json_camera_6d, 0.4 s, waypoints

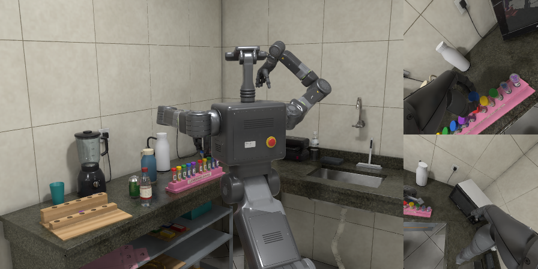R 340 -270 2067, 2 98 19, -40 -17 90, 96, tips 15 -12 123, 21 106 124, 4 106 125, -13 107 122, -28 104 102. L 5 91 2139, 1 98 19, 67 13 -73, 19, tips 15 -29 124, 24 -63 126, 6 -63 125, -10 -43 56, -22 -42 51. Base. Camera 681, -1 -98 -19
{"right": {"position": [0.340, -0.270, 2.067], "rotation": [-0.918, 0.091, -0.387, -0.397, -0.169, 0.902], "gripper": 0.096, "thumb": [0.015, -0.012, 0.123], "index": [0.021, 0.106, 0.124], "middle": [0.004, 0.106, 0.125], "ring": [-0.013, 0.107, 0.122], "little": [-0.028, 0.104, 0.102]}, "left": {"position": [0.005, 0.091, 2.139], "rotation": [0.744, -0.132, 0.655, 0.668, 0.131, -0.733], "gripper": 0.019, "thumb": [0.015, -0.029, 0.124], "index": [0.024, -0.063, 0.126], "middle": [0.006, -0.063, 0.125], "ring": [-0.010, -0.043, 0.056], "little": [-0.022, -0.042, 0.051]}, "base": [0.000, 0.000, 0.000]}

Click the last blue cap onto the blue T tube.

{"right": {"position": [0.341, -0.270, 2.067], "rotation": [-0.918, 0.090, -0.386, -0.396, -0.171, 0.902], "gripper": 0.096, "thumb": [0.015, -0.012, 0.123], "index": [0.021, 0.106, 0.124], "middle": [0.004, 0.106, 0.125], "ring": [-0.013, 0.107, 0.122], "little": [-0.028, 0.104, 0.102]}, "left": {"position": [0.064, 0.092, 2.194], "rotation": [0.871, -0.104, 0.481, 0.492, 0.160, -0.856], "gripper": 0.004, "thumb": [0.016, -0.040, 0.121], "index": [0.023, -0.056, 0.124], "middle": [0.006, -0.058, 0.123], "ring": [-0.010, -0.043, 0.056], "little": [-0.021, -0.042, 0.051]}, "base": [0.000, 0.000, 0.000]}
